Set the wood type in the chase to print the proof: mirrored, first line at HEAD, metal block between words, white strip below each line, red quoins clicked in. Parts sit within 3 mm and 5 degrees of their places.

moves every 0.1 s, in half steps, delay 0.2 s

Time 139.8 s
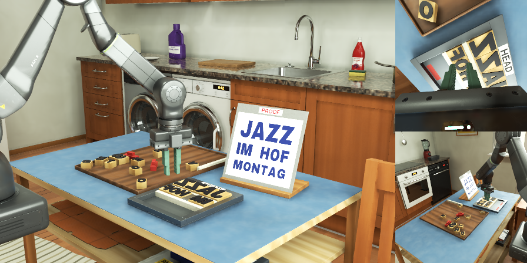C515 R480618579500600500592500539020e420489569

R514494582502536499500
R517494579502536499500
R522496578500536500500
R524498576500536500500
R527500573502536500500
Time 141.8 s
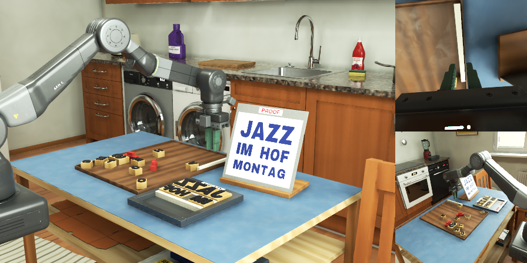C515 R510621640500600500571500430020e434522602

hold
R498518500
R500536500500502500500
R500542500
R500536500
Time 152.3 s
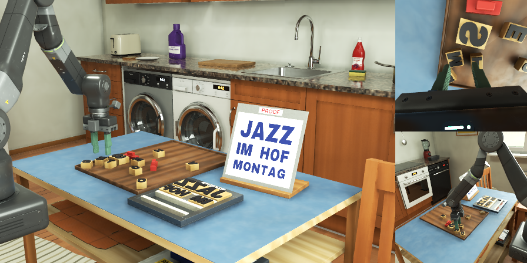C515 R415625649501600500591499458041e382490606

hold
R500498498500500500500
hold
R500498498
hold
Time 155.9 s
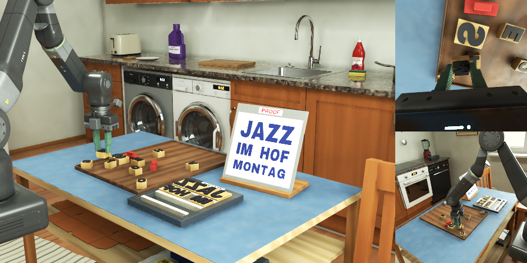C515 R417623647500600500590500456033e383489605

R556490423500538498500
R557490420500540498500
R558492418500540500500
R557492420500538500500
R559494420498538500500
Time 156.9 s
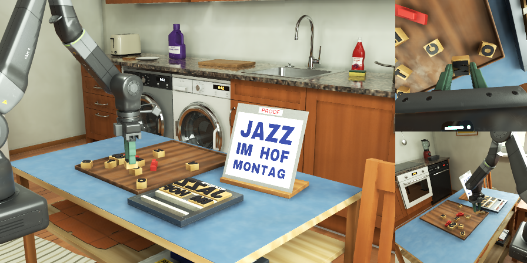C515 R447619605499600501534501406033e400484584

R559500422500540500500
R557500421500540500500
R557502420498538500500
R557502420498538500500
R557504421499540498500
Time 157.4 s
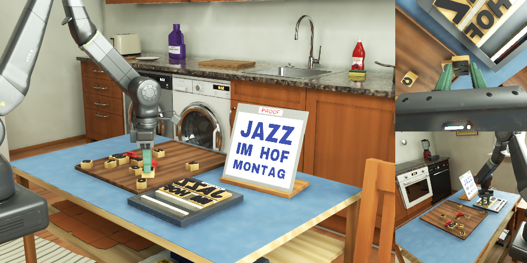C515 R463619584499600501499501400033e410485574

R557504421500540498500
R557504420500538500500
R557504420500538500500
R554506423498538500500
R551506428498538500500
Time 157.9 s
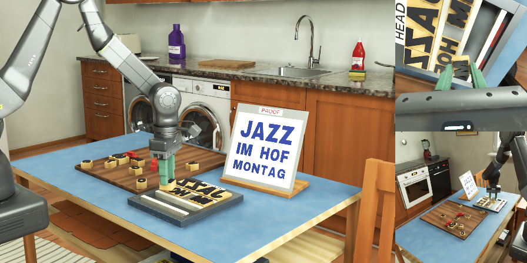C515 R479621562500600501463500407033e420488563

R544504439498538500500
R535502451500536498500
R523502467500528498500
R514500479500518500500
R505500489498508500500
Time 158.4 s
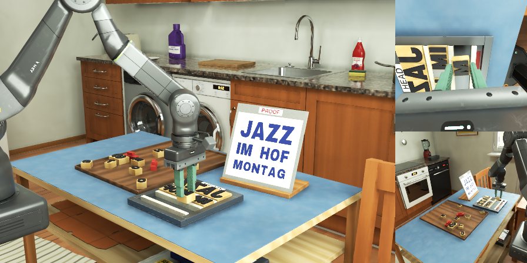C515 R491622545500600501434500425033e429494554

hold
hold
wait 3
R497498503
hold
hold
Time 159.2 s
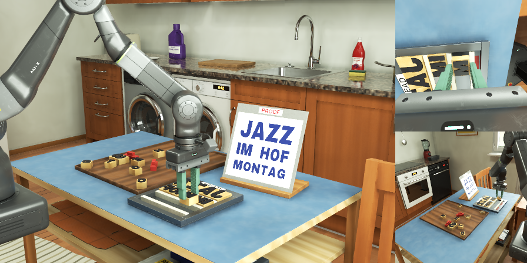C515 R492623543500600500430500429033e431495553

hold
R496508501
R495520503
R498526501
R500524500
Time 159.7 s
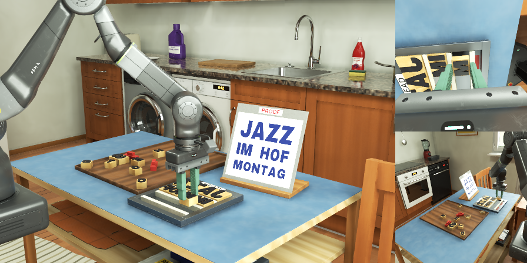C515 R492624544500600500430500429033e431495553

R500520498
R500516498
R501510496
R501506496500500500510
R499502498500500500504
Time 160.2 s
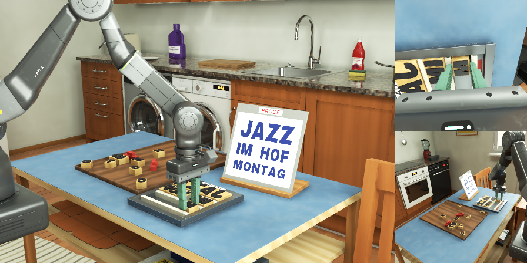C515 R492630544500600500430500429033e435499554

hold
hold
hold
hold
hold
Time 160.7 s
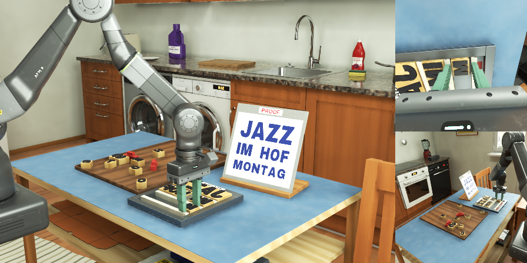C515 R492631543500600500430500429040e436499553

hold
R498490500
R498482500
R498474500
R498470501
R491476510500494500500
R483486520500486500505
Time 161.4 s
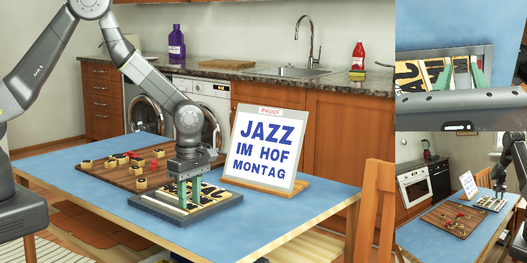C515 R492628543500600500430500429037e434498553

R471490534500478500500
R463488548500472498500
R451486562500468500500
R442486574500466500500
R436490581500466500500
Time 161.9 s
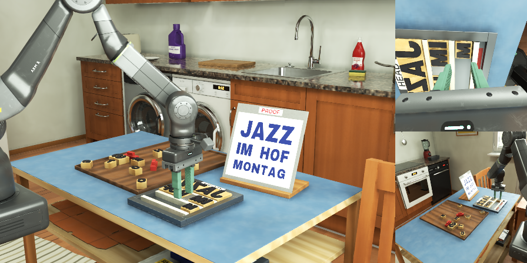C515 R487624550500600500441500419038e429493557

R434492582502466500500
R433498584502466500500
R433502584500466500500
R436508583500466500500
R441510578500466500500
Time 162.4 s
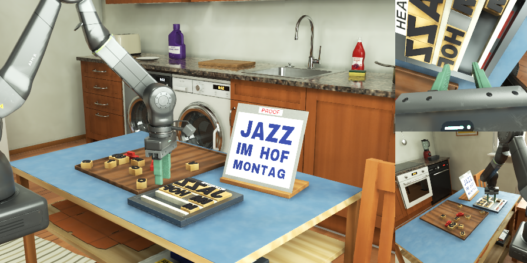C515 R473622569500600500467500406042e418488568

R449510565502468500500
R458508553502470500500
R470506536502476500500
R480504522500484502500
R489502510500492500500
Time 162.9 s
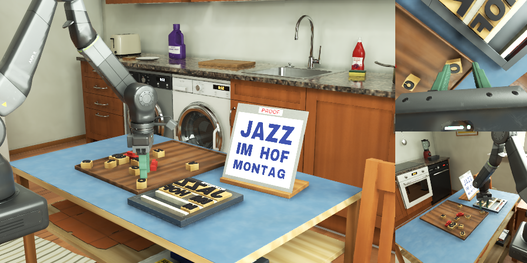C515 R458624591501600500500500400042e410487579

hold
R498498500
hold
hold
hold
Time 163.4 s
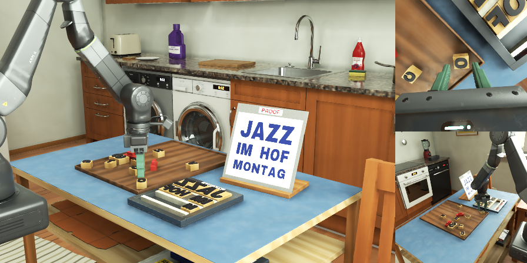C515 R455625594500600500507500400042e409487581

R500498498
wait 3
R498510500
R498522500500502500500
R498526500
R498522500
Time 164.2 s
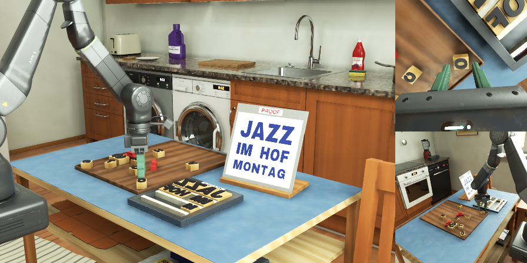C515 R455626594500600500507500400042e410487581

R498514500
R498508500
hold
hold
R499500498500500500486
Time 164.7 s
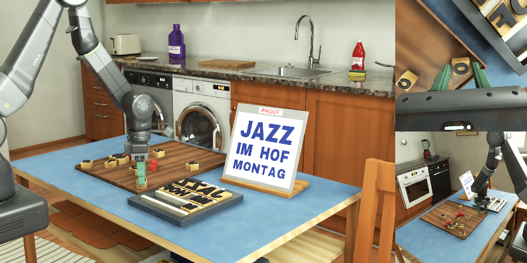C515 R455631594500600500507500400042e413490584

hold
hold
R498498500
hold
hold
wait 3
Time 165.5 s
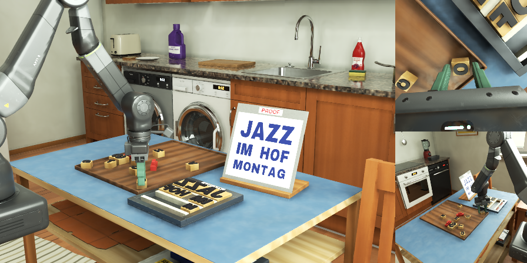C515 R455631594500600500507500400036e413491584

hold
R498498500
R498492500
R498484500
R498472500
R499466498500502500500
R504468491500508500500
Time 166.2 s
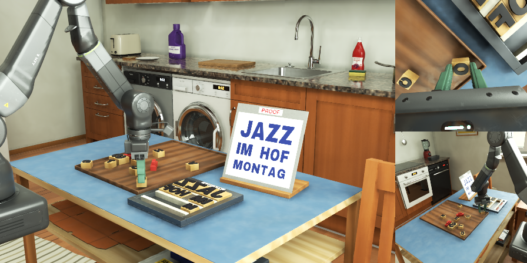C515 R455629594500600500507500400033e412490583

R511474482500514500500
R520478470500520500500
R528482455500526500500
R537484443500532500500
R545484435500534500500
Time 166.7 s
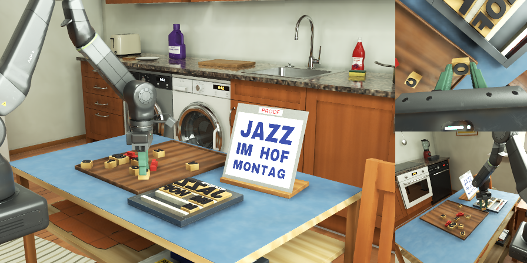C515 R458622591500600500497500400033e409486578

R549488430500534500500
R550492426500534500500
R550498424498534500500
R550502424498534500500
R549508428499534498500
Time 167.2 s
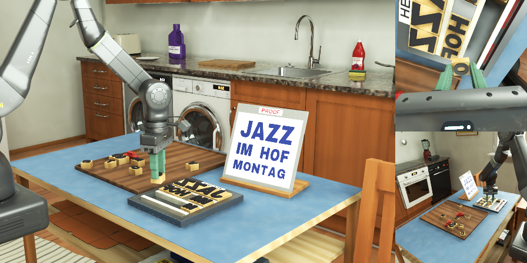C515 R471619571500600501464500407033e415486568

R546510433500532498500
R539510442500532500500
R531508452500530500500
R520506468498524500500
R513502481499516498500
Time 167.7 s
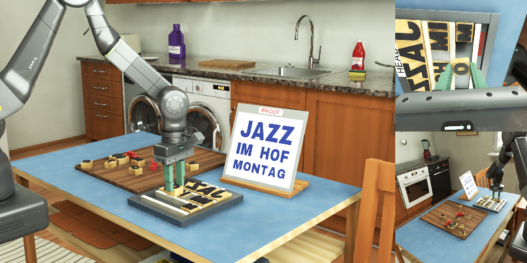C515 R483622553500600501437500422033e425491559

R504500491
R499500496500502500500
hold
R498498501
hold
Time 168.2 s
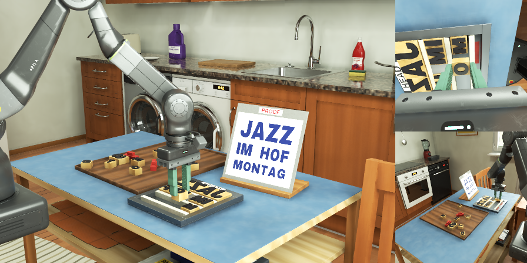C515 R486623549500600500430500429033e427492556

hold
hold
R496498501
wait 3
R498508500
R498518501
R498526500
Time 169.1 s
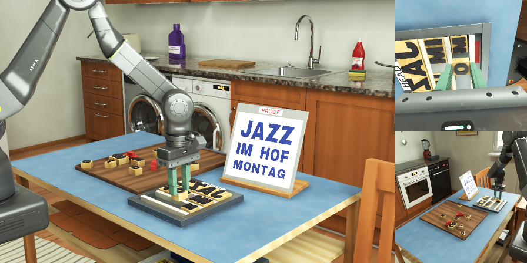C515 R486623550500600500430500429033e427492556

R498524500
R499522498
R500516498
R503510497
R501506496500500500510
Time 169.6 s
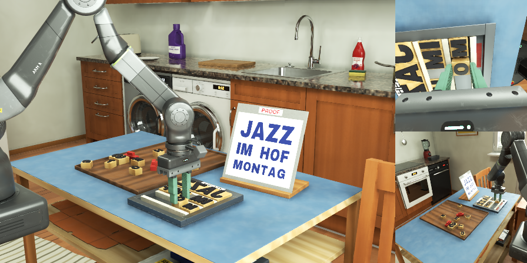C515 R486628549500600500430500429033e431496557

R499502498500500500504
hold
hold
hold
hold
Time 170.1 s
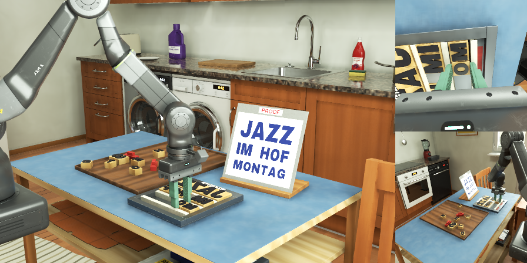C515 R487631549500600500430500429033e433497557

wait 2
R498490501
R498482501
R498474500
R498470501
R495476511500494498500
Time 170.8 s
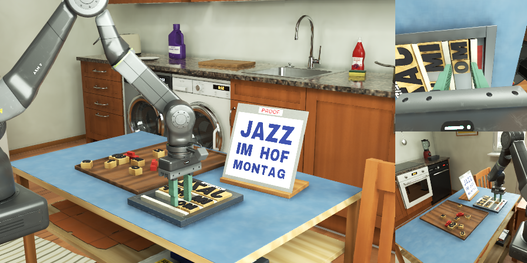C515 R487630549500600500430500429037e432496557

R492488525500486500505
R489494543500478500500
R486492563500472500500
R480490581500470500500
R476490595500468500500
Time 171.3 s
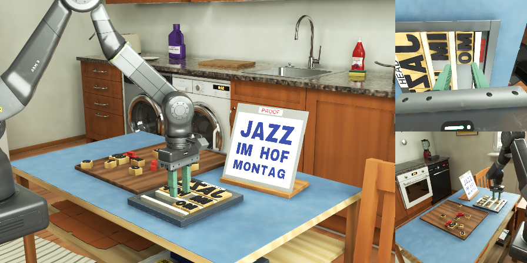C515 R486625554500600500437500422042e428493559

R474492603500466500500
R473492607500466500500
R475492609502466500500
R475492609502466500500
R473494609500466500500
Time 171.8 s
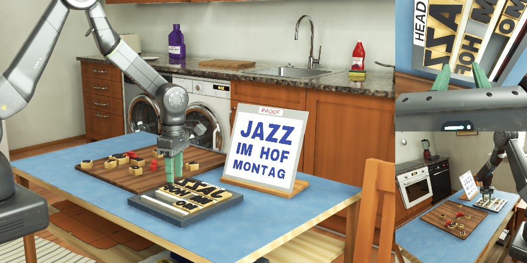C515 R480623579500600499463499407042e422492572

R473496609500468500500
R475498609502468500500
R475498607502466500500
R475498607502466499500
R475500609500466500500
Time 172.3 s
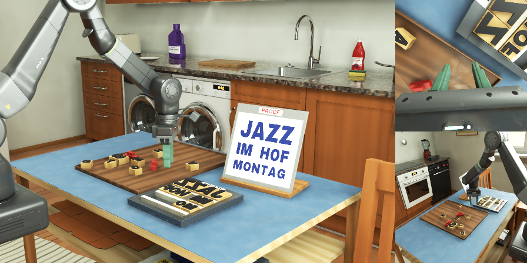C515 R474622609500600499493499400042e417494587

R475502609500466500500
R475504607502466500500
R475504607502468500500
R475506607502468500500
R476508605500466500500
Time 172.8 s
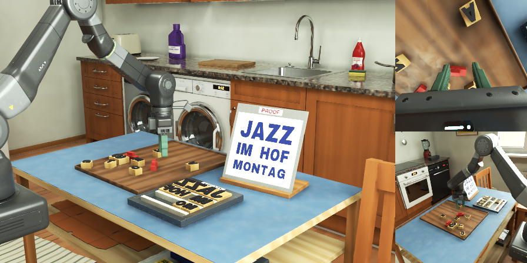C515 R468622638500600500525500403042e412500601

R478506597500466500500
R481506584502468500500
R483504568502470499500
R488502547502478499500
R493500529500484500500
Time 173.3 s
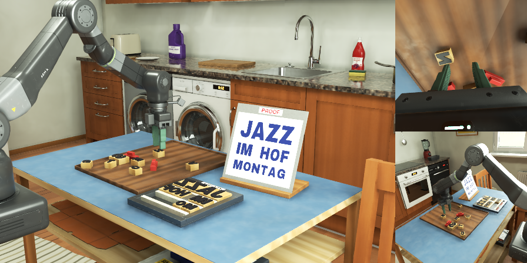C515 R463624665500600499553500415042e408510615

R497500512
hold
R499498498502500500500
hold
hold
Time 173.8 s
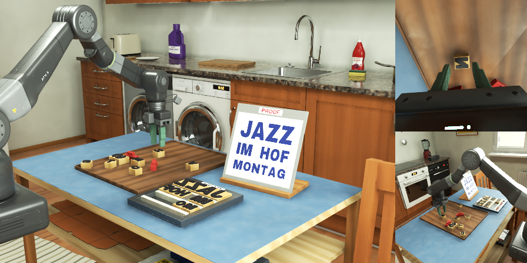C515 R461625673500600499563499422042e407513619

hold
hold
R501498496
hold
R501498496
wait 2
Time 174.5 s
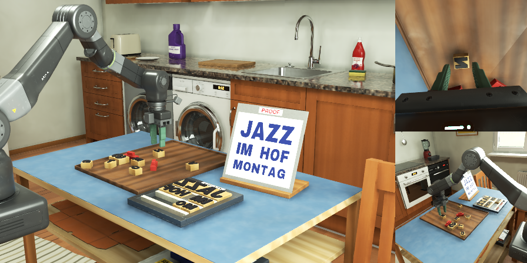C515 R461625673500600500563500422042e407513619

hold
R500510498
R499522498500502500500
R499526498
R499520498
R500514498
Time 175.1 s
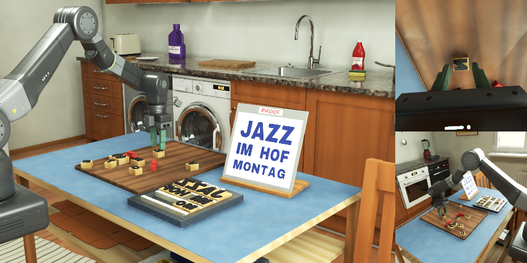C515 R462628672500600500562500422042e408514619

R500508498
hold
R499500498
R498498500500500500486
R500498500
hold
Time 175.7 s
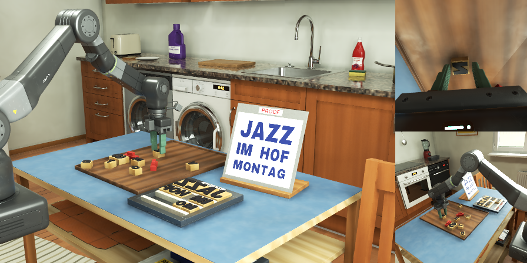C515 R462631672500600500562500422042e409516620

hold
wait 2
R499498498
R499492498
R499484498
R499472498
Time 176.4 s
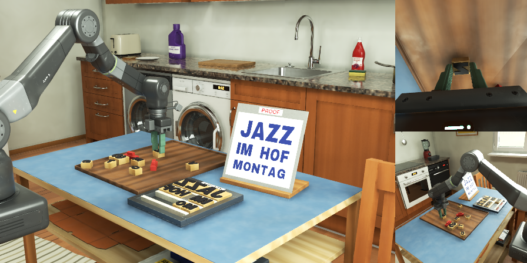C515 R462631672500600500562500422033e409516621

R499466496500502500500
R501468488500506500500
R504476476500512500500
R507482456500522500500
R509486438500528500500
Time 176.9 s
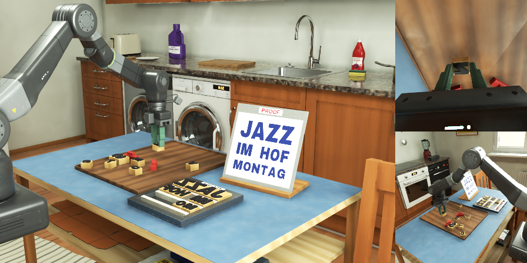C515 R462624671500600500560500420033e408512618

R514486421500530500500
R515488409500532500500
R517488399500534500500
R518490395500534500500
R518492395498534500500
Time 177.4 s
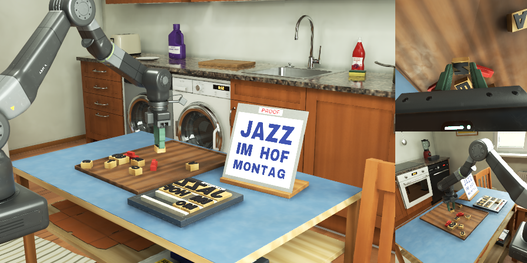C515 R464621654500600500540500408033e409504609

R516492395498532500500
R516494395500532500500
R518496395500534500500
R518498395498534500500
R516498395498534500500
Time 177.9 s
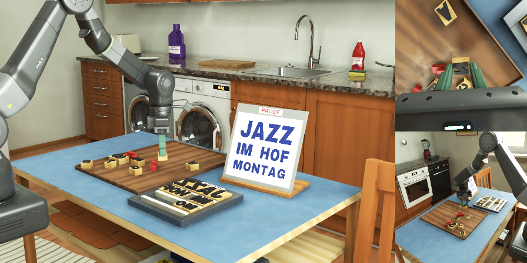C515 R469619624500600501506501400033e412495594

R516498395500532500500
R516500397500532500500
R518502397498534500500
R518504395498534500500
R516506395500532500500
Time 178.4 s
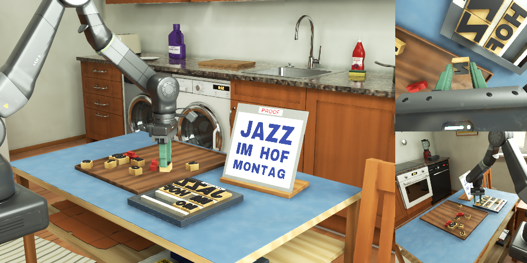C515 R474619596500600500475500403033e415490580

R516506397500532500500
R515506401498534500500
R516506405498534500500
R512506419498532500500
R509506432500530500500
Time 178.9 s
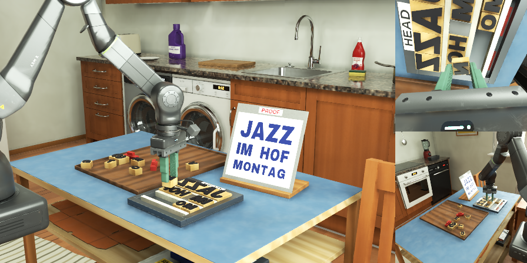C515 R478621568500600500447500415033e421490567

R505502454500522498500
R503500472500516498500
R499498487498508500500
hold
hold
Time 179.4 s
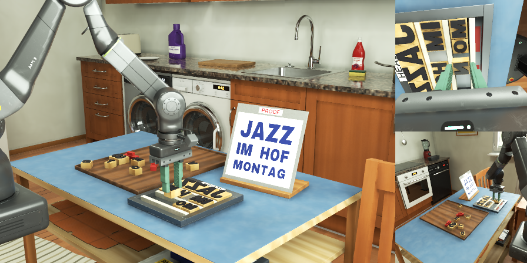C515 R481623555500600500430500429033e424490559

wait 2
R498500501
hold
R496498501
hold
R498498501
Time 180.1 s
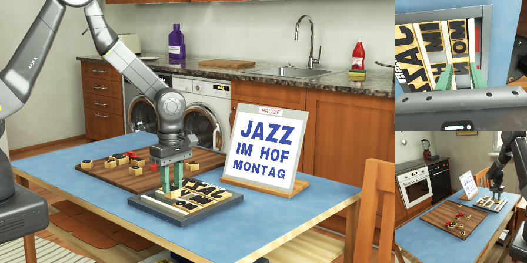C515 R481623555500600500430500429033e424490559

hold
R498504501
R496514499
R498522500
R498526500
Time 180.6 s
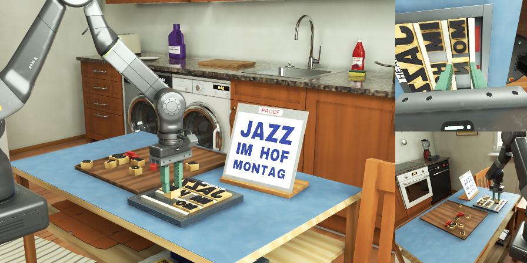C515 R481623555500600500430500429033e425491559

R499524498
R500520498
R501512496
R501508496
R500504498500500500510
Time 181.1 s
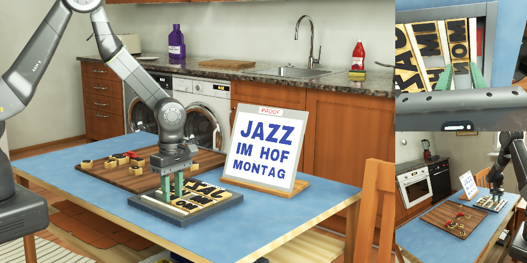C515 R481630555500600500430500429033e429494560

R498500500500500500504
hold
hold
hold
hold
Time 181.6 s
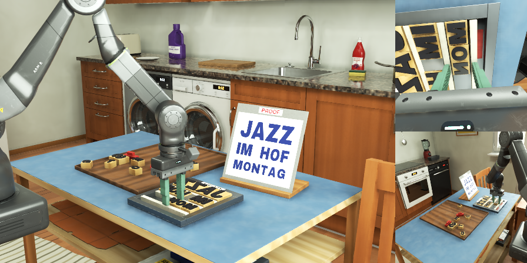C515 R481631554500600500430500429038e430495560

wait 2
R498490500
R498482500
R498472500
R496470501
R491478510
R484488521500496500504
